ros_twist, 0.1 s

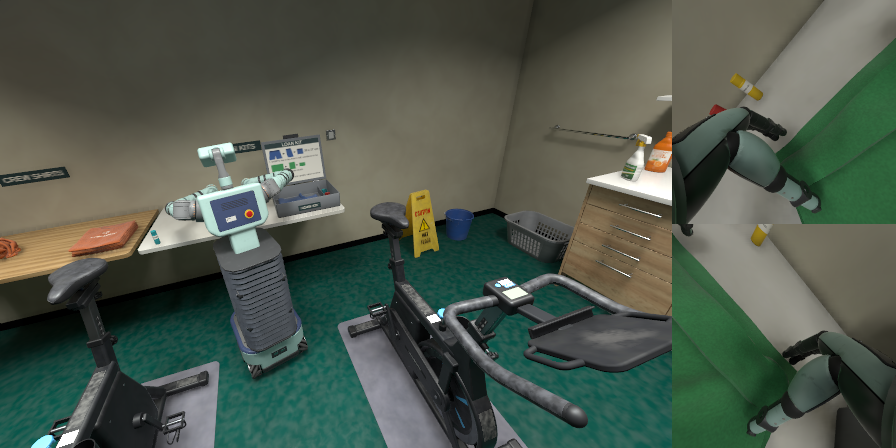R 553 -202 44, -5 1 -100, 97 -24 -5, 80, tips 12 -7 104, 18 85 105, 3 85 105. L 630 0 42, 2 -1 -100, -96 27 -2, 78, tips 12 7 104, 17 -82 106, 3 -85 105. Base. Camera -1475 214 822, 78 -43 -46, -52 -85 -8

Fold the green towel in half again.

right_twist: {linear: {x: 0.004, y: 0.018, z: -0.048}, angular: {x: -0.11, y: -0.39, z: 0.01}}
right_gripper: {position: 0.080}
right_thumb: {thumb_x: 0.000, thumb_y: 0.000, thumb_z: 0.000}
right_index: {index_x: 0.000, index_y: 0.000, index_z: 0.000}
right_middle: {middle_x: 0.000, middle_y: 0.000, middle_z: 0.000}
left_twist: {linear: {x: -0.012, y: -0.007, z: -0.042}, angular: {x: -0.08, y: -0.30, z: 0.07}}
left_gripper: {position: 0.079}
left_thumb: {thumb_x: 0.000, thumb_y: 0.000, thumb_z: 0.000}
left_index: {index_x: 0.000, index_y: 0.000, index_z: 0.000}
left_middle: {middle_x: 0.000, middle_y: 0.000, middle_z: 0.000}
cmd_vel: {linear: {x: 0.000, y: 0.000}, angular: {z: 0.00}}
